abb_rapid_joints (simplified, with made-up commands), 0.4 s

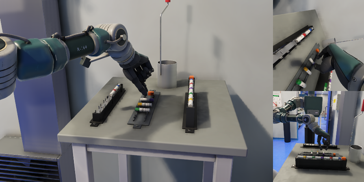R joints 65 29 -75 91 65 -48 -36, 612 48 927, 46 -3 -89, 7 100 0, 8, tips 15 30 124, 15 63 126, 6 43 74, -10 40 66, -22 39 60. Torso joints 724. Base. Camera 626 -780 1214, -4 94 -33, 100 4 -3
MoveAbsJ [65.3,28.9,-74.9,90.7,64.7,-47.7,-35.9], v10, fine, tool0;
g_MoveTo 8.3;
Set_thumb [14.8,30.0,124.3];
Set_index [15.2,63.2,126.0];
Set_middle [5.8,43.4,74.2];
Set_ring [-10.1,40.3,65.9];
Set_little [-21.8,39.0,59.6];
Set_torso [723.6];
Set_base [0.0,0.0,0.0];

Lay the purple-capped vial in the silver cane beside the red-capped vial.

MoveAbsJ [64.5,28.2,-74.7,91.0,58.3,-48.4,-28.1], v20, fine, tool0;
Set_thumb [14.8,29.9,124.3];
Set_index [15.0,63.0,125.9];
Set_middle [5.7,43.5,74.4];
Set_ring [-10.2,40.5,65.3];
Set_little [-21.2,39.1,59.0];
Set_base [0.0,0.1,0.0];
